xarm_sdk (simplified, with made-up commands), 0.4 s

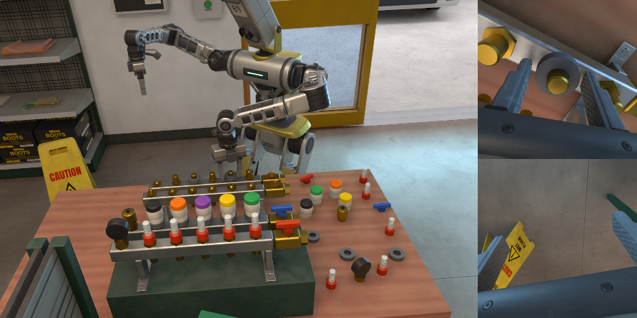R 320 -440 1099, 0 0 -100, 65 76 0, 110. L 476 133 945, 0 0 -100, -81 59 0, 53. Base. Camera 1384 872 1759, -67 -51 -54, -58 81 -5
right.set_servo_cartesian([320.5, -439.8, 1098.6, 179.8, -0.1, 139.8])
right.set_gripper_position(850)
left.set_servo_cartesian([476.5, 132.7, 945.4, 179.9, 0.2, -126.2])
left.set_gripper_position(411)
base.move(0.0, 0.0, 0.0)

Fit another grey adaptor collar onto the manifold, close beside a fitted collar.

right.set_servo_cartesian([320.3, -440.0, 1098.8, 179.9, -0.1, 139.8])
left.set_servo_cartesian([479.2, 153.2, 986.4, 179.8, 0.3, -121.9])
left.set_gripper_position(457)
base.move(-0.2, 0.0, 0.0)
